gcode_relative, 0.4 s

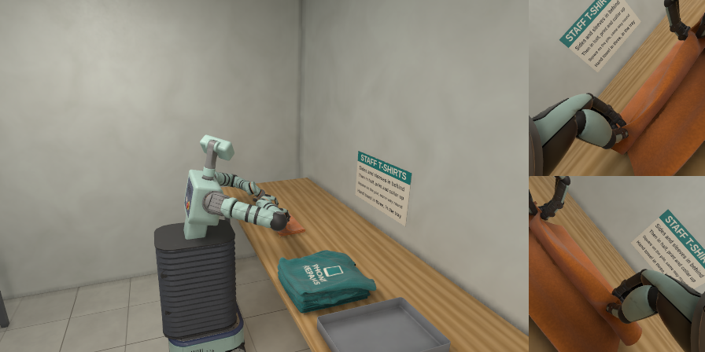R 502 -86 57, 27 5 -96, 95 16 27, 0, tips 14 36 103, 18 49 105, 4 47 104. L 504 115 56, 27 -5 -96, -95 17 -27, 1, tips 13 -34 103, 18 -48 105, 3 -47 105. Base. Camera -163 -1874 960, 28 91 -31, 96 -30 -1

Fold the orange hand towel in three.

T1 G91 G1 X-8.7 Y0.3 Z-10.5
T2 G91 G1 X-8.8 Y0.2 Z-10.4 A0.0 B0.0 C0.0 S0.0
